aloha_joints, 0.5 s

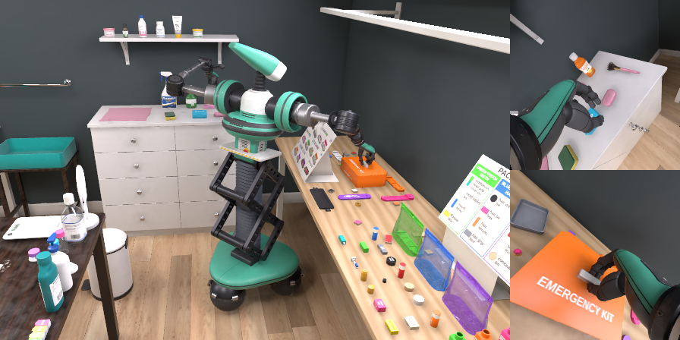R joints 66 103 -84 125 41 -56 84, 386 -472 88, 0 0 -100, 76 -65 -1, 11, tips 15 34 124, 24 60 125, 7 59 125, -10 43 56, -22 42 51. L joints 83 129 -61 117 97 -67 15, 300 563 336, 1 0 -100, -92 -39 -1, 22, tips 15 -29 125, 24 -65 126, 7 -66 125, -10 -40 66, -21 -39 59. Torso joints 257. Base. Camera -1562 -1241 953, 72 56 -42, 62 -78 2
[1.456, 2.255, -1.058, 2.040, 1.698, -1.165, 0.268, 0.23, 0.015, -0.029, 0.125, 0.024, -0.065, 0.126, 0.007, -0.066, 0.125, -0.010, -0.040, 0.066, -0.021, -0.039, 0.059, 1.153, 1.798, -1.467, 2.183, 0.719, -0.986, 1.469, 0.11, 0.015, 0.034, 0.124, 0.024, 0.060, 0.125, 0.007, 0.059, 0.125, -0.010, 0.043, 0.056, -0.022, 0.042, 0.051, 0.257, 0.000, 0.000, 0.000]

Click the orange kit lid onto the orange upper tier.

[1.455, 2.254, -1.059, 2.040, 1.697, -1.165, 0.268, 0.23, 0.015, -0.029, 0.125, 0.024, -0.066, 0.126, 0.007, -0.066, 0.125, -0.010, -0.040, 0.066, -0.021, -0.039, 0.058, 1.148, 1.793, -1.471, 2.179, 0.711, -0.982, 1.477, 0.02, 0.015, 0.035, 0.124, 0.023, 0.059, 0.125, 0.006, 0.059, 0.126, -0.011, 0.042, 0.056, -0.021, 0.042, 0.051, 0.257, 0.000, 0.000, 0.000]
